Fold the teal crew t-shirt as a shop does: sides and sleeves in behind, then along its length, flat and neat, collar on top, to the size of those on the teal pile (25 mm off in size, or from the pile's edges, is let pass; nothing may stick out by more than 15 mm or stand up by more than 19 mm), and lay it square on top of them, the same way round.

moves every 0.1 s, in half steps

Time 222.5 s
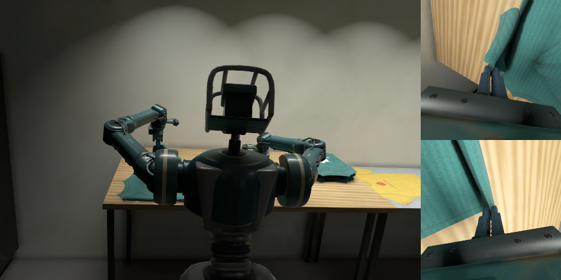C516 R571660682495587549491451587004e616602594 L444630663494587549509550414005e416590570

R503504486513500501500 L505514470513500501500
R503504486516500502500 L504516466513500501500
R505506485516502502500 L505520464515500501500
R505508485516502502500 L504524462515500501500
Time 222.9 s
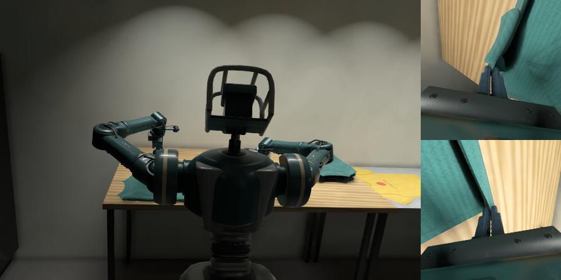C516 R572661679494581558492441580004e622602591 L445634656494581559509559420005e408592563

R503508486518500502500 L504528462516500502500
R501508487518500502500 L506530459516502502500
R503510486513500501500 L507536457513502501500
R503510486511500502500 L503542454513500499495
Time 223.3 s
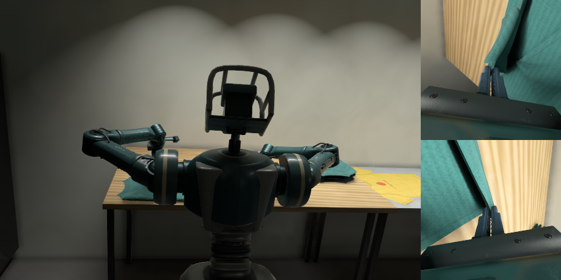C516 R572663676493574567493432573004e627604587 L446640647493574567507568427005e402596555

R504512488513500501500 L504546455513500499500
R502510489513500501500 L504548455511500502500
R502510489511500500500 L503546458510500503500
R501508491511500500500 L502542461509500501500
